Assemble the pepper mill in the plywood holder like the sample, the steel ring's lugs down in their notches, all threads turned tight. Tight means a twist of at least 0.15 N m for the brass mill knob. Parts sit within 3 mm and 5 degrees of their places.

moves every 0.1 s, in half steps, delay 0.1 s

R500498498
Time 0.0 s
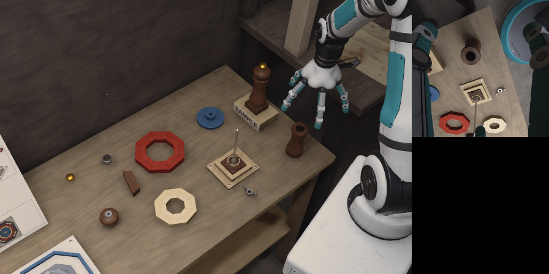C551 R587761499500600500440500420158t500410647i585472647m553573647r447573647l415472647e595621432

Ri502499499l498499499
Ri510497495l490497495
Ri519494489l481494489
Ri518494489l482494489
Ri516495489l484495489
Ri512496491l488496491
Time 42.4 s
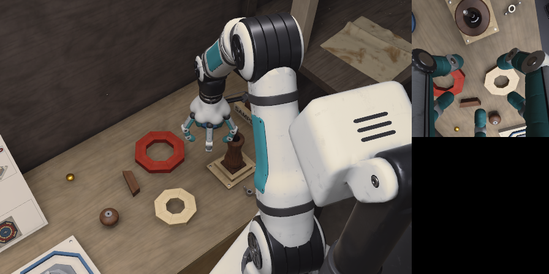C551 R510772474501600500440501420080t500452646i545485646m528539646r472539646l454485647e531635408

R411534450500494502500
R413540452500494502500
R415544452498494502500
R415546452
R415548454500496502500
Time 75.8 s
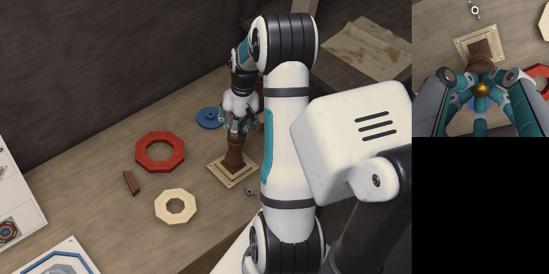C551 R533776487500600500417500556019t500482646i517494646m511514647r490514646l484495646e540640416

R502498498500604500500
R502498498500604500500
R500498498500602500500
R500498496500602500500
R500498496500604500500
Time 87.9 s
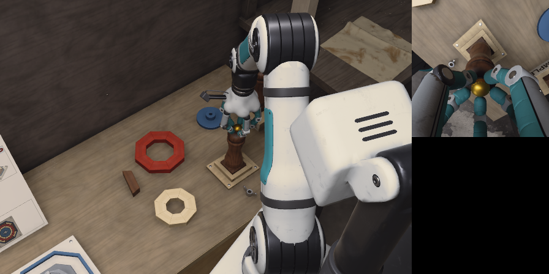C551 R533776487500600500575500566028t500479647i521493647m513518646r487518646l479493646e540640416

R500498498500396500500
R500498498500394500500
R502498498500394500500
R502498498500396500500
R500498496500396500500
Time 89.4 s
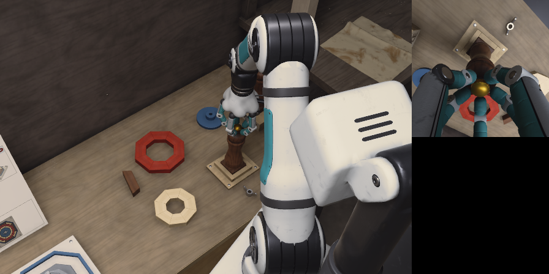C551 R533776487500600500409500460028t500478647i521493647m513518646r487518646l479493646e540640416

R502498498502394500500
R500498496502394500500
R500498496500422500500
R500498498500466500500
hold
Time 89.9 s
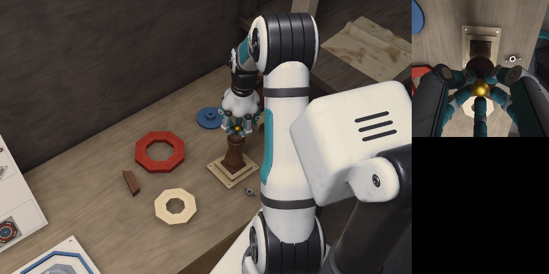C551 R533776487500600500485500401028t500478647i521493647m513518646r487518646l479493646e540640416

R502498498500500500500
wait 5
R500500498
hold
hold
Rt500501500r500501500
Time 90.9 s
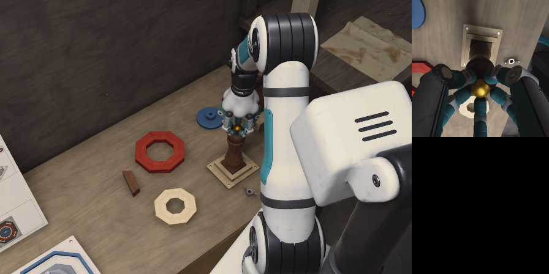C551 R533776487500600500488500401028t500478647i521493647m513518646r487518646l479493646e540640416

R500498498500498500500t500504500i496501500m498498500r502498500l503501500
R500498498500496500500t500505500i495501500m496495500r504495500l504501500
Rt500505500i495502500m496494501r505492501l505501500
R502498498500506500500i500500499m499498500r502496500l505502500
R502498498500520500500t500503498i495502497m498497497r501498498l504501498
R502498498500538500500t500508495i489504494m494492493r505493493l509503494
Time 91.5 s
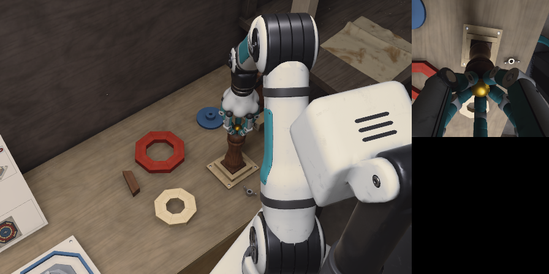C551 R533776487500600500488500401021t500481648i519494648m511515648r489515648l482494647e540640416

R500498498500566500500t500509495i487504494m493491493r506491493l510503493
R500498498502590500500t500508496i489504494
R500496498502602500500i489504494m493491494
R500496498500604500500t500509495i487505493m492489493r507489493l512504493
R500496498500604500500t500511494i485505492m491488492r508488492l514504492
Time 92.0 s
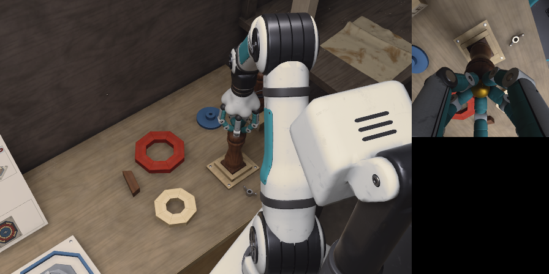C551 R533776487500600500423500436020t500483646i517494646m510515646r490515646l483494646e540640416

R502496498500604500500
R502496498500604500500t500510495
R500496498500604500500
R500496498500604500500
R500496498500604500500
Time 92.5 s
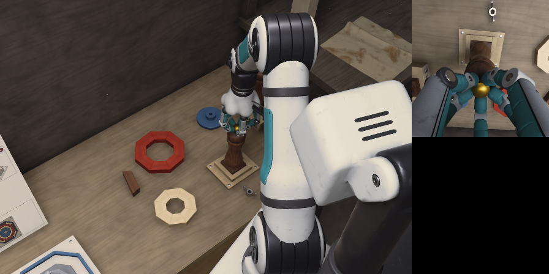C551 R533776487500600500404500527019t500483646i517494646m510515646r490515646l483494646e540640416

R502496498500604500500
R502496496500604500500
R502498496502606500500
R500496498502606500500i486506492r507487492
R500496498500604500500
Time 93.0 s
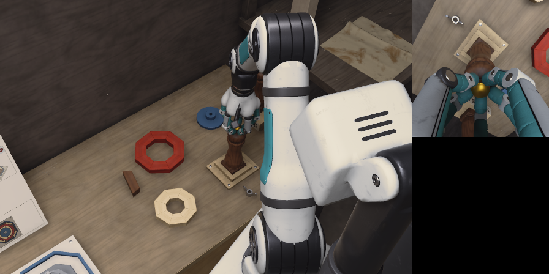C551 R533776487500600500469500595019t500483646i517494646m510515646r490515646l483494646e540640416

R500496498500604500500
R502496498500604500500
R502498498500604500500
R502498498500604500500m493487492r508488492l513506492
R500496496500604500500
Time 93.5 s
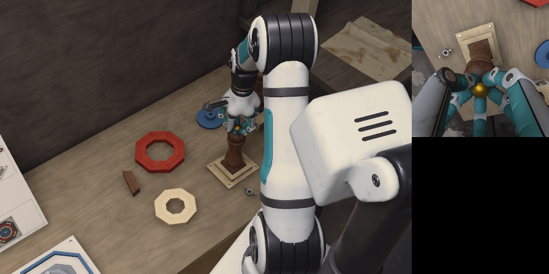C551 R533776487500600500561500579019t500483646i517495646m510515646r489514646l483494646e540641417

R500496496500604500500
R500498498500604500500
R502498498500604500500
R502496498500604500500
R502496496500604498500
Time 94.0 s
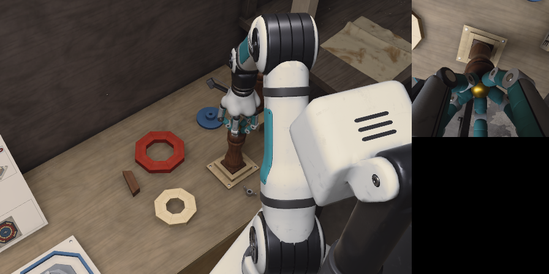C551 R533776487500600499600500495019t500483646i517494646m511514646r490515646l483495646e540641417

R500498498500604498500
R500498498500604500500
R500496498502606500500m491488493l513504493
R502498496500604500500
R500498496500576500500
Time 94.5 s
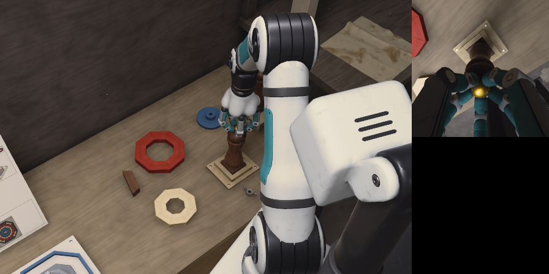C551 R533776487500600500559500420019t500483646i517494646m510514646r490515646l483495646e540640416

R500496498500536500500
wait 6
Rm492487492r508487492l513505493
hold
hold
R500496498500504500500t500507496i490504495m494491494r505491494l509504495
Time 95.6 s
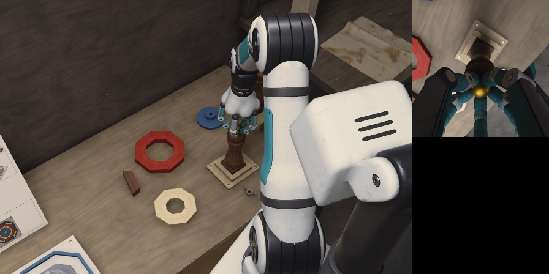C551 R533776487500600500528500404019t500483646i517494646m510515646r490515646l483494646e540640416

Rt500502499i497501499m498497499r502497499l503501499
R502496496500488500500t500499500i501500500m500501500r500501500l499500500
R502496496500464500500
R500496498500434500500m501500499r500501499l499500499
R500498498500410500500t500499499i501499499m501500499r499501499
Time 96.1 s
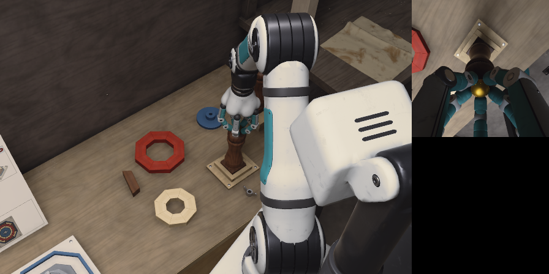C551 R533776487500600500544500410023t500481647i519494647m510516647r489516646l481494647e540640416

R502498496500398502500t500498500i502499500m502501500r499501500l498499500
R502498496500394502500t500498500i502499500m501501500r499501500
R502498498500392500500t500499500l499500500
R500498498500392500500r500499500
R500498498500392500500r500500501
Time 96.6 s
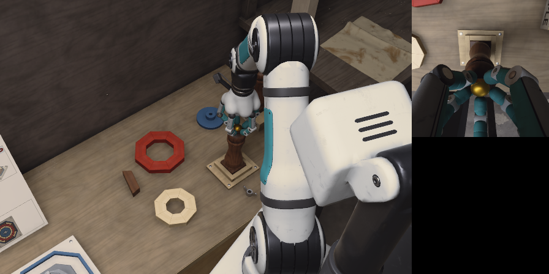C551 R533776487500600500599500485026t500479646i521493646m512517646r488517646l480493646e540640416

R500498498500392500500t500499500
R500498498500392502500m501500500
R502498498500392502500l499500501
R502498498500394500500
R500498498500396500500
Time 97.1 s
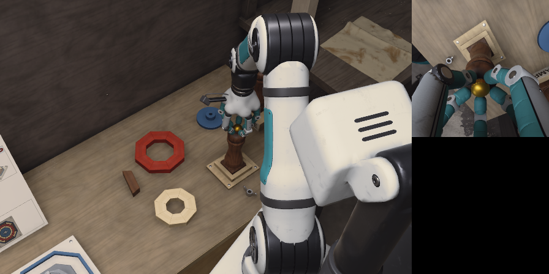C551 R533776487500600500565500576027t500478646i521493646m513517646r488517647l479494646e540640416

R500498498500398500500
R502498498500398500500
R502498498500398500500
R500498498500398500500
R500498498500398500500
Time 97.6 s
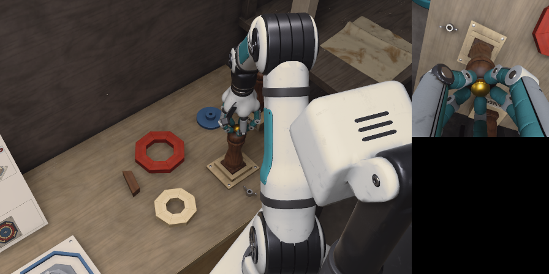C551 R533776487500600500485500599027t500478646i521493646m513517646r488517647l479494647e539640416

R500498498500396500500
R502498498500396500500
R502498496500398502500
R502498496500398502500
R500498498500398500500
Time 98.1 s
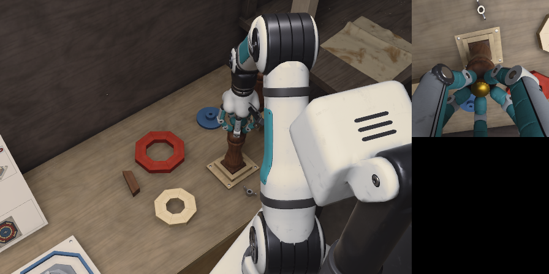C551 R533776487500600500406500535027t500478646i521493646m513517646r488517647l479494647e540640416

R500498498502398500500
R500498498502398500500
R502498498500410500500
R500498498500448500500
R500498498500482500500
